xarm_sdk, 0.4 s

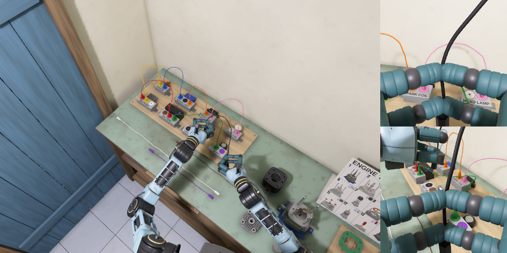R 558 133 254, 69 69 -21, 71 -71 0, 0, tips 19 -3 108, 19 7 109, -19 5 110, -19 -4 110. L 695 275 256, 97 -12 -21, -13 -99 0, 0, tips 19 4 109, 19 -6 110, -19 -5 110, -19 5 110. Base. Camera 3 26 1408, 47 23 -85, 40 -92 -3
right.set_servo_cartesian([558.1, 133.3, 254.3, -180.0, -78.1, 45.0])
right.set_gripper_position(0)
right.move_thumb(18.6, -3.1, 108.3)
right.move_index(18.6, 6.7, 109.3)
right.move_middle(-18.6, 5.1, 110.0)
right.move_ring(-18.6, -4.0, 109.7)
left.set_servo_cartesian([695.2, 275.3, 255.9, 179.9, -78.0, -7.2])
left.set_gripper_position(0)
left.move_thumb(18.6, 3.8, 109.2)
left.move_index(18.6, -6.5, 109.6)
left.move_middle(-18.6, -4.9, 110.0)
left.move_ring(-18.6, 4.6, 110.0)
base.move(0.0, 0.0, 0.0)

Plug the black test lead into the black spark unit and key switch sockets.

right.set_servo_cartesian([559.3, 135.3, 253.4, -180.4, -77.9, 45.4])
right.set_gripper_position(1)
right.move_thumb(18.6, 14.0, 88.5)
right.move_index(18.6, -18.5, 77.4)
right.move_middle(-18.6, -20.3, 75.8)
right.move_ring(-18.6, 20.8, 77.0)
left.set_servo_cartesian([696.4, 277.3, 254.5, 179.0, -77.9, -6.3])
left.move_thumb(18.6, -14.2, 89.3)
left.move_index(18.6, 18.8, 77.1)
left.move_middle(-18.6, 20.0, 77.1)
left.move_ring(-18.6, -20.0, 77.1)
base.move(13.4, 56.3, -1.9)
